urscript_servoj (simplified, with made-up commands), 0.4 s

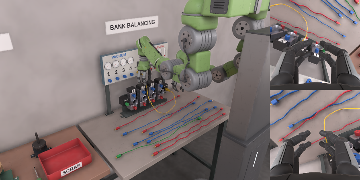R joints -2 -10 47 67 49 -132 -16, 486 -182 919, -1 1 -100, 40 92 1, 24, tips 19 -20 147, 18 20 146, -18 20 146, -18 -20 147. L joints -10 -5 79 36 56 -142 2, 528 115 1047, -1 0 -100, -44 90 0, 24, tips 18 20 146, 18 -20 147, -18 -19 147, -18 20 146. Torso joints 825. Base. Camera -445 888 1590, 73 -52 -43, -59 -81 -3
right: servoj([-0.0277, -0.1726, 0.8158, 1.1743, 0.8557, -2.2988, -0.2858])
right: rq_move(207)
right: set_thumb([0.019, -0.020, 0.147])
right: set_index([0.018, 0.020, 0.146])
right: set_middle([-0.018, 0.020, 0.146])
right: set_ring([-0.018, -0.020, 0.147])
left: servoj([-0.1804, -0.0927, 1.3825, 0.6238, 0.9797, -2.4862, 0.0393])
left: rq_move(207)
left: set_thumb([0.018, 0.020, 0.146])
left: set_index([0.018, -0.020, 0.147])
left: set_middle([-0.018, -0.019, 0.147])
left: set_ring([-0.018, 0.020, 0.146])
set_torso([0.825])
set_base([0.000, 0.000, 0.0000])

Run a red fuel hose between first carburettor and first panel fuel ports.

right: servoj([0.0641, -0.1633, 0.7567, 1.1493, 0.7704, -2.1707, -0.1939])
right: rq_move(206)
right: set_middle([-0.018, 0.020, 0.147])
left: servoj([-0.0327, -0.2567, 1.3686, 0.7297, 0.8840, -2.3559, 0.0940])
left: set_index([0.018, -0.020, 0.146])
